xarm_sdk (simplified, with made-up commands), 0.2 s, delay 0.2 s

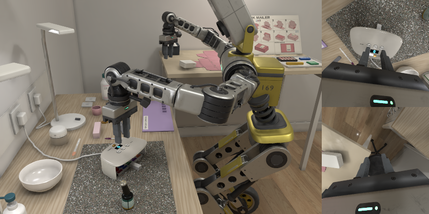R 386 -376 918, 0 0 -100, 50 87 0, 35. L 433 429 857, -1 0 -100, 40 92 0, 31. Base. Camera 199 1172 1314, 13 -90 -42, -99 -15 0
right.set_servo_cartesian([385.7, -376.2, 918.3, 179.8, 0.0, 149.9])
right.set_gripper_position(270)
left.set_servo_cartesian([432.6, 428.8, 857.0, -179.8, -0.3, 156.4])
left.set_gripper_position(239)
base.move(0.0, 0.0, 0.0)

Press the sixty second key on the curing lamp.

right.set_servo_cartesian([385.8, -376.2, 918.4, 179.8, 0.1, 149.9])
left.set_servo_cartesian([432.6, 428.8, 848.0, -179.8, -0.2, 156.4])
left.set_gripper_position(0)
base.move(0.1, 0.0, 0.0)
